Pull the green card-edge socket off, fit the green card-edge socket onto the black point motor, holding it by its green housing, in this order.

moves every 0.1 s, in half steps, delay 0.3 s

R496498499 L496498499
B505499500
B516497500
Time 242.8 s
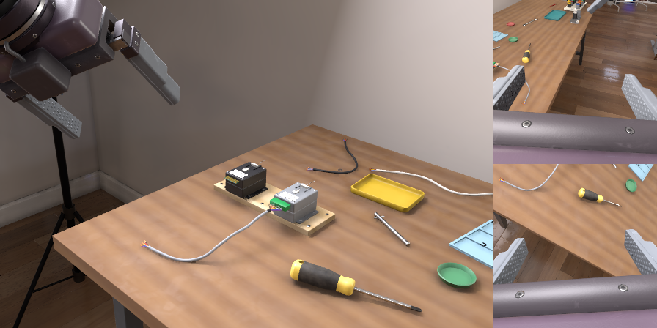C526 R472546373544576547589460480110e419532282 L388542428584523451449501414110e298591463

B527494500
B532493500
B527494500
L500500500 B515497500
hold
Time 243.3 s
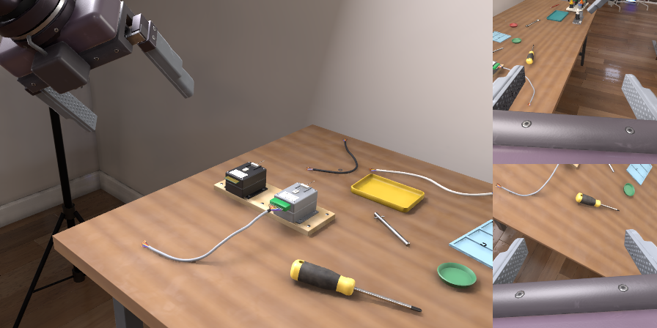C526 R477545378545576548589460480110e423532286 L393542434584523451449502414110e302591468

hold
hold
hold
hold
hold
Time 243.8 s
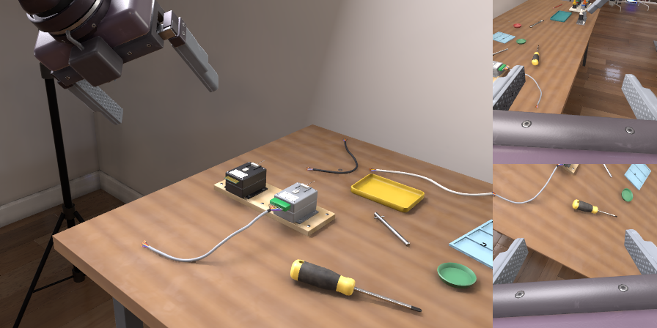C526 R480545381545576548589460480110e428532292 L397542437584523451449502414110e307591473

R496498497
hold
hold
hold
R500500502
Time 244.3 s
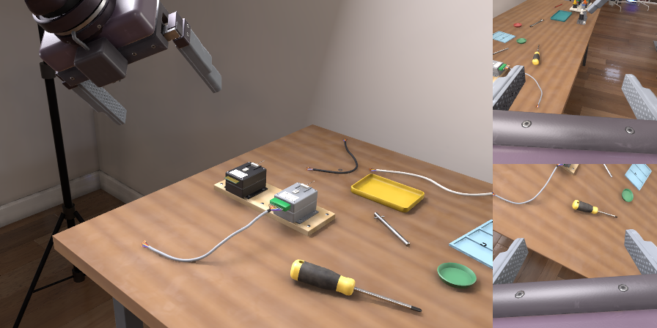C526 R481546383544576547590460480110e428532292 L398542439584523451449501414110e308591473

R501500506502500502500
R502498512505498507500
R503498519508498511500e529506507
R508502528512498516500e540510514
R513504536513498520500e548508518
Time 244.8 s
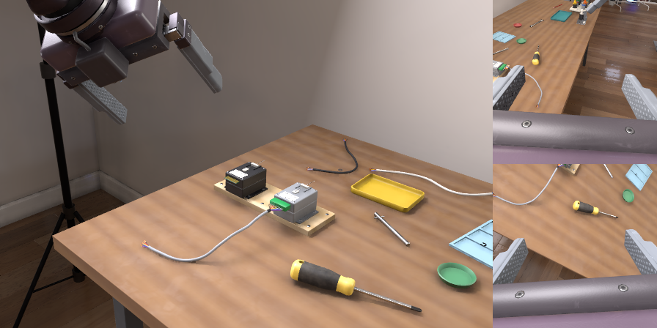C526 R482546384543576548590462480110e429532292 L398542438584523451449501414110e308591473

R513508545513498522500e552506520
R514512551512498526500e560508528
R517516557512498530500e567508537
R518522566509498534500e572504547
R517530571507500535500e571502549
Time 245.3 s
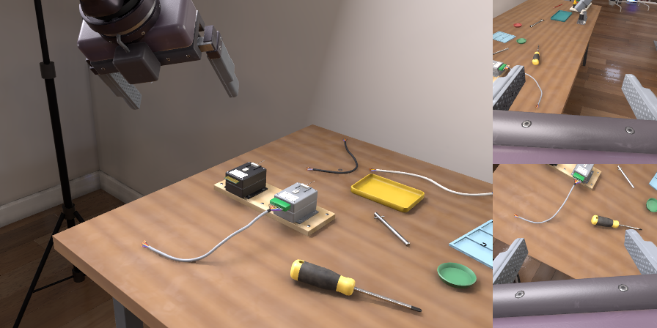C526 R485548393528577557596481479110e440533296 L398542438584523451449501414110e307591473

R517540575502502537500e572504560
R514548579496502536500e572500568
R512558581493504535500e569498577
R510566580487506532500e562494582
R508570578484508528500
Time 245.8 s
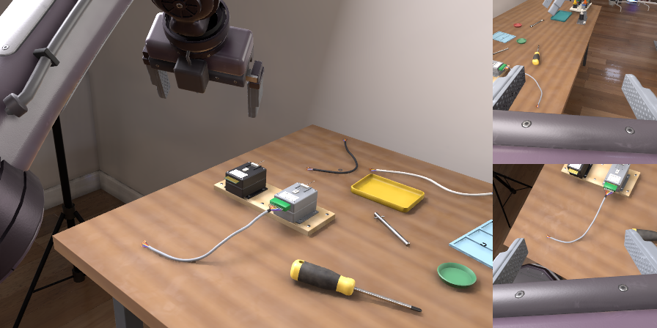C526 R491556413501579562596516479110e459535309 L398542438584523451449501414110e307591473

R503580571478508525500
R504582565475510520500e544488598 Le502500500
R507584560471512516500e535482599
R510578550470514508500e525478597
R512576538469514501500e518482594
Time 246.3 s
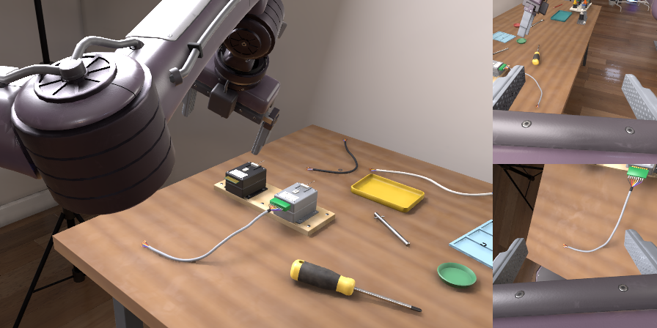C526 R494577434480585549587539468110e476533332 L398542438584523451449501414110e307591473

R518566529472514498500e510482591
R521560523473514494500e504482590
R528548518474514488500e499482585
R530536513478512486500e494482576
R531526511480510485500e490478565
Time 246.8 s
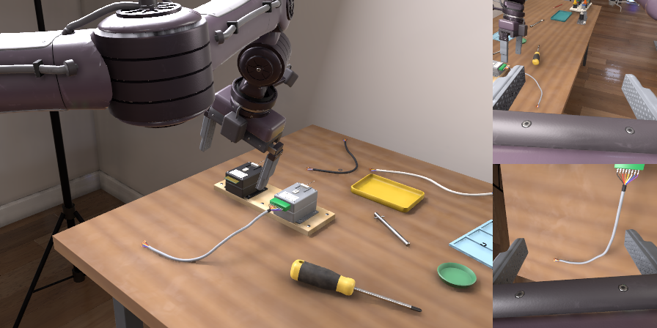C526 R499598446480594526579531447110e482528358 L398542438584523451449501414110e307591473

R531516507482510483500e489482561
R529508507486510484500e488484553
R526504504490508486500
R520500503492504489500
R514498502495502493500
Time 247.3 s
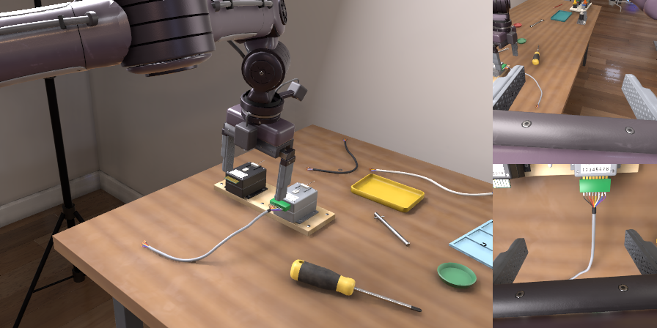C526 R508606450495600508575509435110e481523377 L398542438584523451449501414110e308591473

R506498501497502495500
hold
hold
hold
R498498500
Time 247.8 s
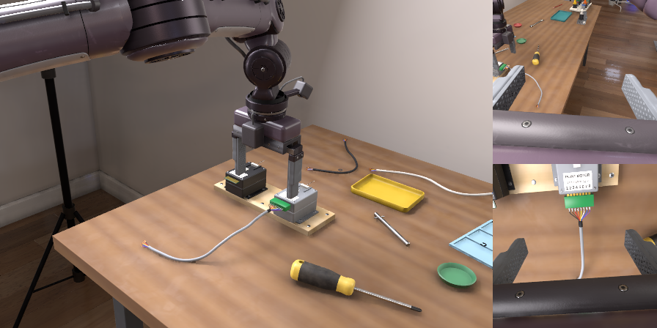C526 R512607451502600502573500432110e479521384 L398542438584523451449501414110e308591473

R500500500500500500464
R502506500
R504516503502500500460
R509526505502500500460
R513534508500500498460
R515538508500500498465
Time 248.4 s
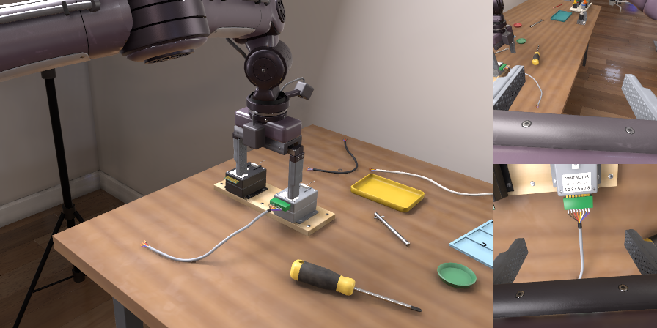C526 R513608451502600502573500432110e479522385 L398542438584523451449501414110e308591473

R515538508500500500472
R513536508
R509530507502500498497
R503520505
R500508502
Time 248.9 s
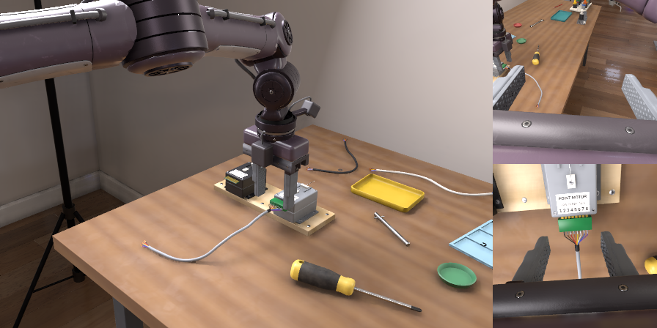C526 R517617453502600502573500432050e478527390 L398542438584523451449501414110e308591473

R498502500
hold
hold
R496496499500502500460
R496496497500502500460
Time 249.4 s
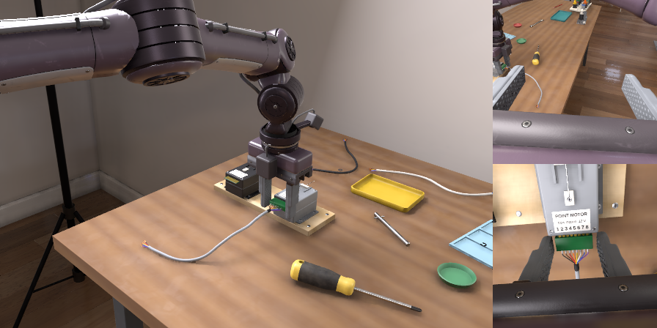C526 R519623455503600503573500432047e477530393 L398542438584523451449501414110e308591473

R496498497500500500460
R498498498500500500460
R498498498500500500490
R498498498500500500490
R498498498500500500490
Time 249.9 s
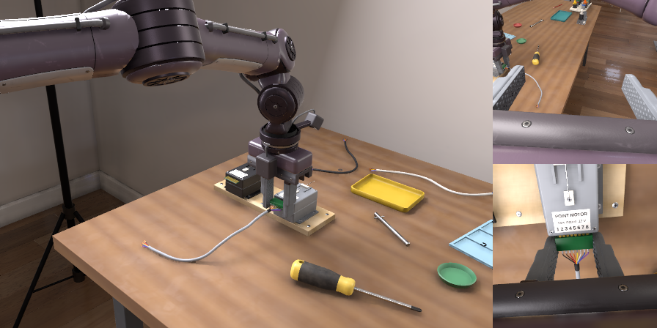C526 R519623455502600503573501431037e477530393 L398542438584523451449501414110e308591473

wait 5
R495498495
R491498493
R488498488
R482498483
R474498482
R468498485
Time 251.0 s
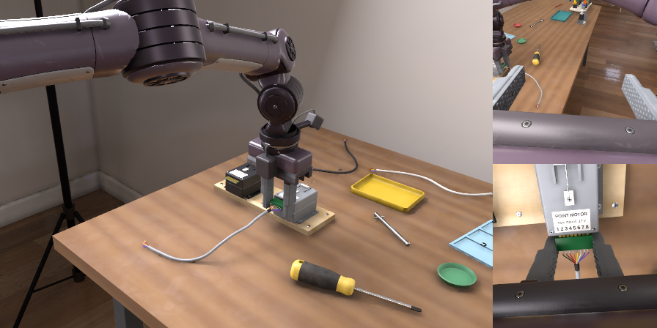C526 R519623455503600504573501431037e477530392 L398542439584523451449501414110e308591473

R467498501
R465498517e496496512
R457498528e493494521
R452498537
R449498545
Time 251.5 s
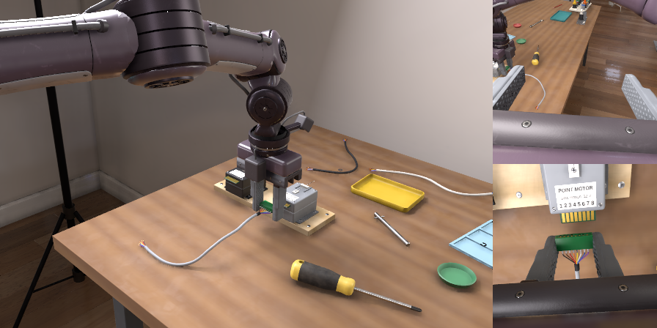C526 R513623452502600503573501431037e479529387 L398542438584523451449502414110e308591473

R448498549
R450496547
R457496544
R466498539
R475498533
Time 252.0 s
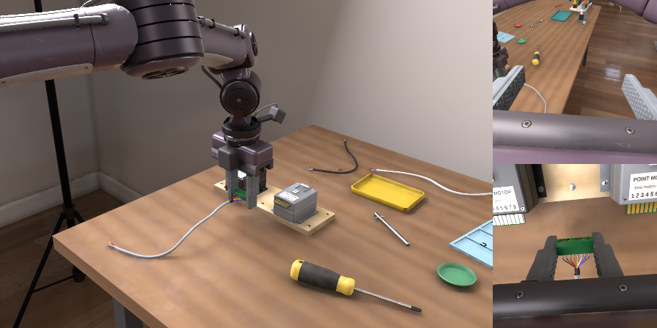C526 R501623463502600503573501431037e476529394 L398542438584523451449501414110e307591473

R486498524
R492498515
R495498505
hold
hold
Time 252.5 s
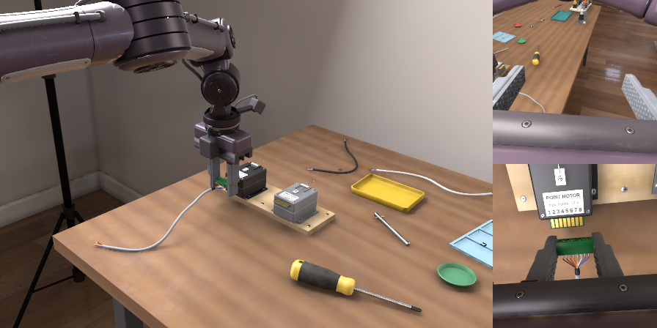C526 R493623473502600503573501431037e472530403 L398542439584523451449501414110e307591473

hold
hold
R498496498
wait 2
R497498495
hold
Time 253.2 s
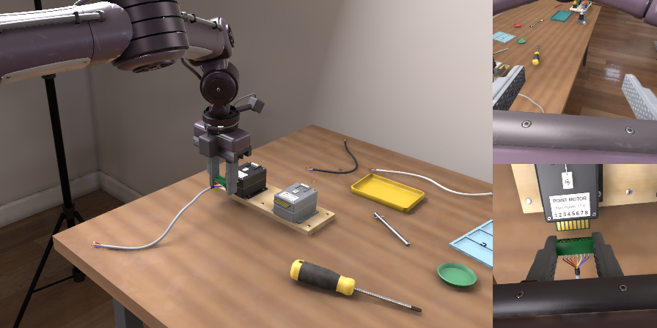C526 R493622474502600503573501431037e471530404 L398542439584523451449501414110e307591473

hold
R498498500
hold
R500500502
R503502505
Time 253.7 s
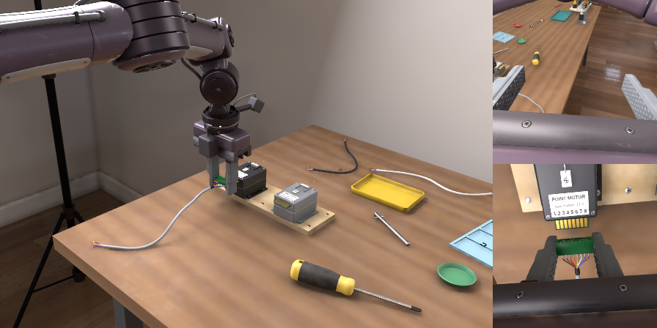C526 R493622474502600503573501431037e471530403 L398542438584523451449501414110e307591473

R503504505
R502502502500500498500
hold
hold
hold
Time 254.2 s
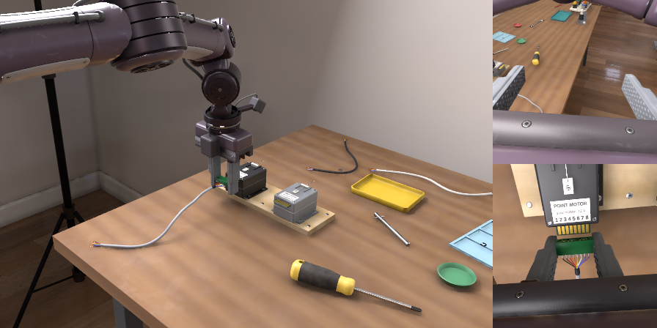C526 R494623475502600503573501431037e470531405 L398542439584523451449501414110e307591473

R500498500502500500500
R502498502
R504498503
R505498505
R507498507
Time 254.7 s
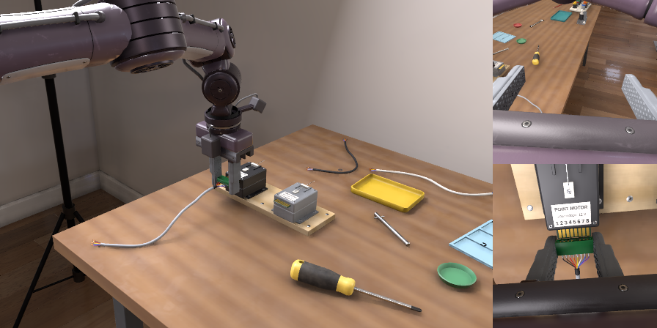C526 R494623476503600504573501431037e470531405 L398542438584523451449501414110e307591473

R511498510
R514498512
R516498515
R500502500500500500500
R502500500502500498500
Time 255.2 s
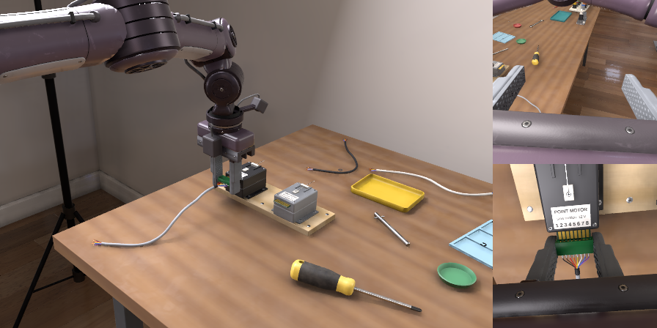C526 R494623476501600503572501431037e469531408 L397542438584523451449502414110e307591473

hold
R498498500
hold
hold
R498496500502500498500
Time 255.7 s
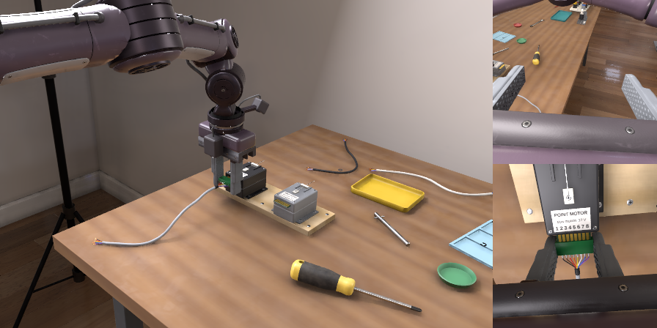C526 R495624476501600503573501431037e469531408 L398542439584523451449501414110e307591473

R502496502
R505494505
R507494509
R509492509
R510492512
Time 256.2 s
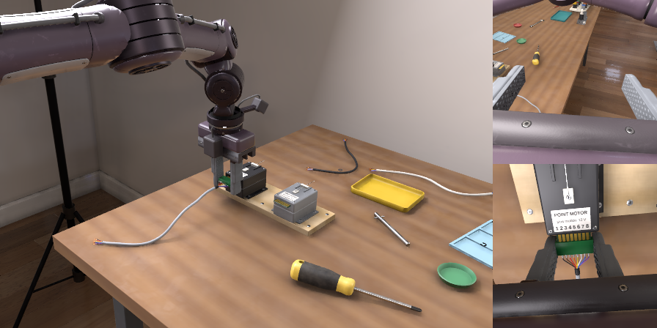C526 R495624477502600503573501431037e469532407 L398542438584523451449501414110e307591473

R510492512
R509492509
R510492512
R509494509
R505494505
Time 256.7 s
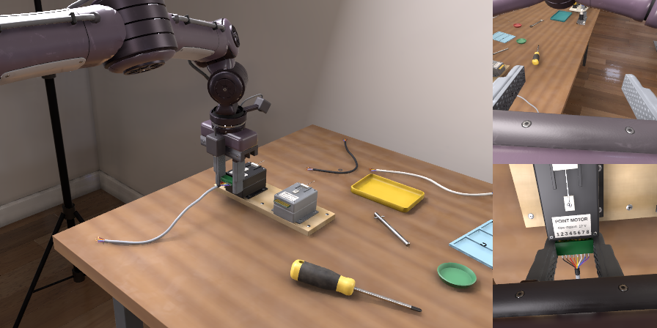C526 R496624477501600502573501431037e467532410 L398542438584523451449501414110e307591473

R502496502
R498496498
R496496497
hold
hold
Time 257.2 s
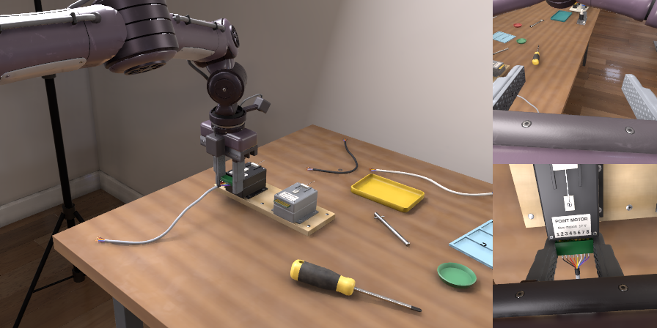C526 R496624477502600503572501431037e468532409 L398542439584523451449501414110e307591473

hold
hold
R496496497500500500519
hold
hold
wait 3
